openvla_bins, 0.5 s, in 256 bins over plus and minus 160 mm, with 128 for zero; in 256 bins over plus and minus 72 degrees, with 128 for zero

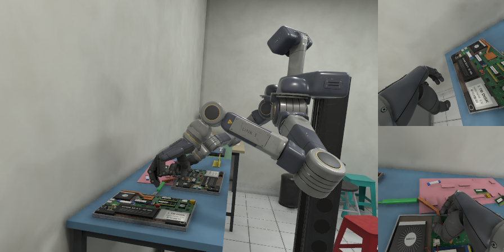R -53 256 1218, -28 92 -27, -83 -9 54, 2, tips 27 33 105, 19 56 107, 7 44 65, -10 42 58, -22 41 52. L -59 164 748, -7 99 11, 100 6 3, 52, tips 15 -13 124, 24 -80 125, 7 -80 125, -10 -40 66, -22 -39 60. Base. Camera 404, 7 -99 -11

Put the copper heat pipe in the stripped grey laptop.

103 126 135 131 82 122 0 128 128 128 128 128 128 128 128 128 128 128 128 128 128 128 129 128 128 128 128 128 138 128 128 128 128 128 128 128 128 128 128 128 128 128 128 128 128 128 128
